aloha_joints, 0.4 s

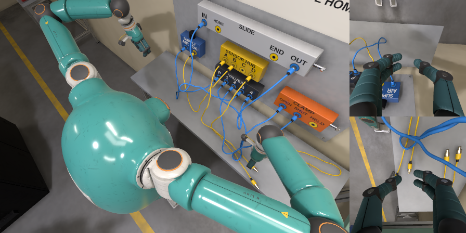R joints 85 97 -94 129 84 -64 48, 331 -362 880, 2 -4 -100, 100 6 2, 25, tips 0 -21 145, 12 20 146, -12 20 146. L joints 100 105 -75 132 105 -83 -40, 341 328 1058, 13 0 -99, 0 100 0, 25, tips 0 22 145, 12 -20 146, -12 -21 146. Torso joints 475. Base. Camera 11 -368 1675, 26 44 -86, 72 -68 -13
[1.748, 1.826, -1.316, 2.307, 1.840, -1.451, -0.700, 0.20, 0.000, 0.022, 0.145, 0.012, -0.020, 0.146, -0.012, -0.021, 0.146, 1.476, 1.693, -1.647, 2.254, 1.464, -1.122, 0.843, 0.20, 0.000, -0.021, 0.145, 0.012, 0.020, 0.146, -0.012, 0.020, 0.146, 0.475, 0.000, 0.000, 0.000]

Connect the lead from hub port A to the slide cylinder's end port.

[1.754, 1.832, -1.311, 2.310, 1.844, -1.454, -0.700, 0.20, 0.000, 0.021, 0.145, 0.012, -0.020, 0.146, -0.012, -0.021, 0.146, 1.404, 1.598, -1.749, 2.136, 1.346, -0.977, 0.988, 0.19, 0.000, -0.021, 0.145, 0.012, 0.020, 0.146, -0.012, 0.020, 0.146, 0.473, 0.000, 0.000, 0.000]
